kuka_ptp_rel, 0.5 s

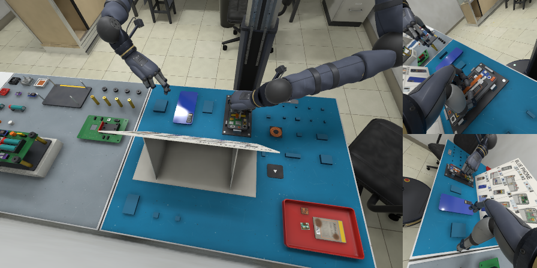R joints -17 53 2 107 85 -69 -68, 353 -332 113, 0 1 -100, 29 96 1, 94, tips 15 -8 124, 24 101 126, 6 102 125, -10 40 66, -21 39 60. L joints 34 27 -75 93 73 -57 -49, 328 -1 30, -12 3 -99, 21 98 0, 5, tips 18 -32 106, 18 -61 107, 7 -44 75, -10 -40 66, -22 -39 60. Torso joints 843. Base. Camera 803 6 649, -46 -18 -87, -27 96 -5

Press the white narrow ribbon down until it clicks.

R: PTP_REL {A1 0.17, A2 -0.01, A3 -0.10, A4 -0.12, A5 0.02, A6 -0.07, A7 -0.01}
R: GRIP(94.6)
L: PTP_REL {A1 -0.56, A2 -0.32, A3 -0.33, A4 -0.87, A5 -0.72, A6 0.75, A7 -0.53}
L: GRIP(5.4)
L: SET_thumb({thumb_x 0.5, thumb_y -0.6, thumb_z 1.0})
L: SET_index({index_x -0.9, index_y -1.7, index_z 1.0})
